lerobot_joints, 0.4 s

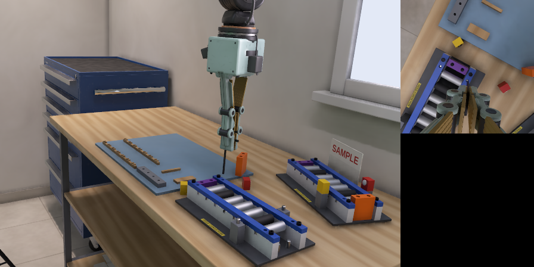R joints 14 63 64 0 53 57, 1000 -242 156, 0 -1 -100, 94 34 -1, 4. Torso joints 264. Base. Camera 421 -951 429, 55 79 -27, 83 -56 6
{"j1.pos": 13.9, "j2.pos": 63.3, "j3.pos": 64.3, "j4.pos": -0.4, "j5.pos": 52.6, "j6.pos": 56.6, "grip.pos": 2, "t1.pos": 264.3, "forward.pos": 0.0, "left.pos": 0.0, "turn_left.pos": 0.0}

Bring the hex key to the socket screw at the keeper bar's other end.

{"j1.pos": 19.4, "j2.pos": 65.8, "j3.pos": 57.3, "j4.pos": 0.0, "j5.pos": 57.1, "j6.pos": 43.2, "grip.pos": 0, "t1.pos": 264.3, "forward.pos": 0.0, "left.pos": 0.0, "turn_left.pos": 0.0}
